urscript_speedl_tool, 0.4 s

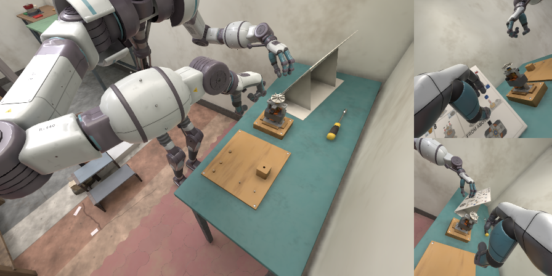R 103 461 531, 25 97 3, 76 -22 61, 23, tips 24 28 133, 25 88 135, 9 54 93. L 308 567 872, 22 79 -57, -27 61 74, 40, tips 21 -28 153, 30 -88 154, 6 -89 154. Base. Camera 1524, -9 76 65, 99 12 0

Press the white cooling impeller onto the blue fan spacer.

speedl(in_tool([-0.017, -0.106, -0.050, -0.09, -0.11, 0.12]), a=5) # right
rq_move(206) # right
set_thumb([0.000, 0.000, 0.000]) # right
set_index([0.000, 0.000, 0.000]) # right
set_middle([0.000, 0.000, 0.000]) # right
speedl(in_tool([0.000, 0.000, 0.000, 0.00, 0.00, 0.00]), a=5) # left
rq_move(169) # left
set_thumb([0.000, 0.000, 0.000]) # left
set_index([0.000, 0.000, 0.000]) # left
set_middle([0.000, 0.000, 0.000]) # left
set_base([0.000, 0.000, 0.000])
